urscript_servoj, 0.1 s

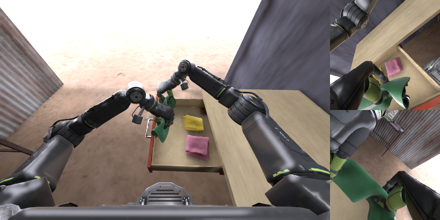R joints 75 14 -68 59 96 -73 -51, 564 4 908, 0 0 -100, 0 100 0, 5, tips 27 26 124, 21 48 125, 4 43 124, -12 47 121, -28 87 110. L joints 57 28 -58 110 80 -77 -21, 391 -1 910, 0 -1 -100, 1 100 -1, 8, tips 5 -24 123, 21 -44 124, 8 -49 127, -12 -48 123, -28 -88 110. Torso joints 392. Base. Head 0 49. Camera 102 0 1358, 66 0 -75, 0 -100 0
servoj([1.3050, 0.2437, -1.1889, 1.0349, 1.6757, -1.2746, -0.8959]) # right
rq_move(242) # right
set_thumb([0.027, 0.026, 0.124]) # right
set_index([0.021, 0.048, 0.125]) # right
set_middle([0.004, 0.043, 0.124]) # right
set_ring([-0.012, 0.047, 0.121]) # right
set_little([-0.028, 0.087, 0.110]) # right
servoj([0.9926, 0.4875, -1.0074, 1.9129, 1.3899, -1.3486, -0.3686]) # left
rq_move(234) # left
set_thumb([0.005, -0.024, 0.123]) # left
set_index([0.021, -0.044, 0.124]) # left
set_middle([0.008, -0.049, 0.127]) # left
set_ring([-0.012, -0.048, 0.123]) # left
set_little([-0.028, -0.088, 0.110]) # left
set_torso([0.392])
set_base([0.000, 0.000, 0.0000])
set_head([-0.0002, 0.8497])

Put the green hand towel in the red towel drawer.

servoj([1.3039, 0.2417, -1.1891, 1.0314, 1.6756, -1.2750, -0.8997]) # right
rq_move(255) # right
set_thumb([0.020, 0.058, 0.112]) # right
set_index([0.018, 0.029, 0.115]) # right
set_middle([0.005, 0.038, 0.120]) # right
set_little([-0.027, 0.088, 0.110]) # right
servoj([0.9909, 0.4884, -1.0085, 1.9137, 1.3867, -1.3471, -0.3670]) # left
rq_move(255) # left
set_thumb([0.018, -0.058, 0.112]) # left
set_index([0.019, -0.029, 0.115]) # left
set_middle([0.005, -0.038, 0.120]) # left
set_ring([-0.011, -0.042, 0.120]) # left
set_base([0.000, 0.000, -0.0005])
